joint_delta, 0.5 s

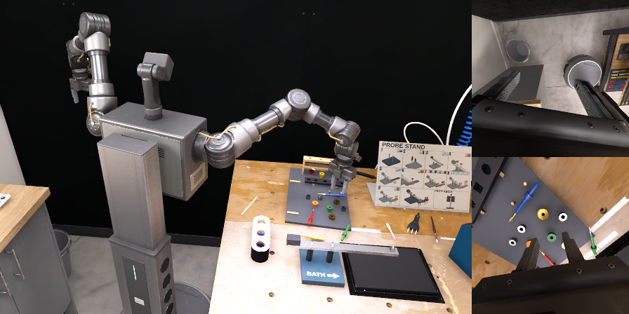R joints 107 24 113 79 63 21 8, 433 -662 121, 0 0 -100, -37 -93 0, 44. L joints 160 10 118 116 19 44 132, 308 576 344, 0 0 -100, 0 -100 0, 110. Torso joints 779. Base. Camera -1000 -755 1083, 79 32 -51, 39 -92 2

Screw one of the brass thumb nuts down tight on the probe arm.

R423523572388475492530500 L500500500500500500500500 B500500500
